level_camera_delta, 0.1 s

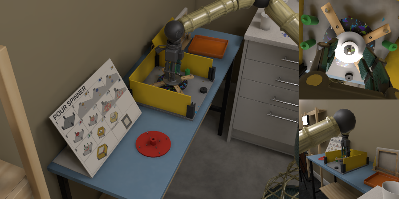R 102 1073 1479, 0 100 1, 41 -1 91, 60. Base. Camera 1173, 0 64 77, 100 1 0

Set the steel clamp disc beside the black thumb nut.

R500519500500500500500 B500500500
